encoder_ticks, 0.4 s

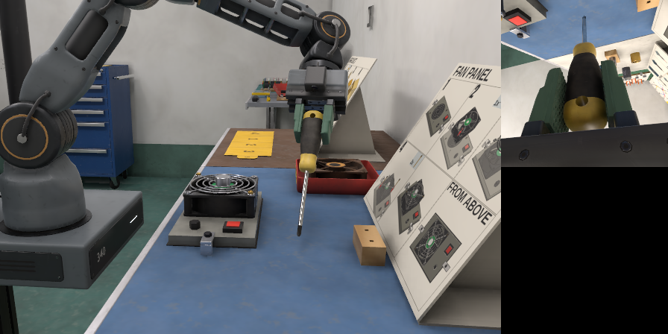R joints -9 29 84 -37 84 -61, 540 -39 160, -11 -63 -77, 98 -18 0, 31. Torso joints 398. Base. Camera 503 -768 288, -8 97 -25, 100 9 1
1946,2373,3003,1623,3003,1352,31,398,0,0,2048

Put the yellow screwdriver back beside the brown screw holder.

1948,2390,3008,1600,2990,1355,22,398,0,0,2048
